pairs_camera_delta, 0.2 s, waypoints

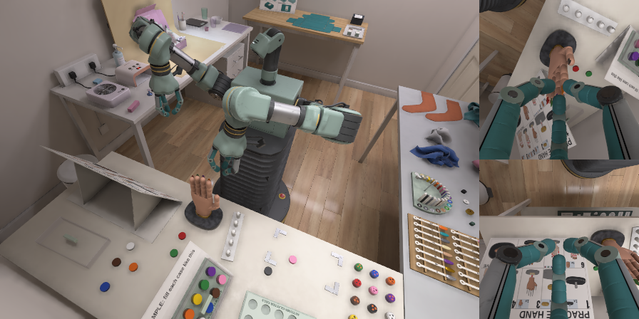R -254 -176 856, -5 67 74, 58 62 -53, 13, tips 0 -14 147, 13 7 147, -13 7 147. L -52 27 734, -25 68 69, 61 66 -44, 13, tips 0 14 146, 12 -7 147, -13 -7 147. Base. Camera 844, 6 -68 -73

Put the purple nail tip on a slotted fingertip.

R: position x=+0 y=+0 z=+0 rotation rx=+0.0 ry=+0.0 rz=+0.0 grip=+1 thumb thumb_x=+0 thumb_y=+0 thumb_z=+0 index index_x=+0 index_y=-1 index_z=+0 middle middle_x=+0 middle_y=+0 middle_z=+0 | L: position x=+54 y=-25 z=+1 rotation rx=+2.1 ry=-0.2 rz=-9.9 grip=+1 thumb thumb_x=+0 thumb_y=+1 thumb_z=+0 index index_x=+0 index_y=+0 index_z=+0 middle middle_x=+0 middle_y=+0 middle_z=+0 | base forward=+0 left=+0 turn_left=+0.0
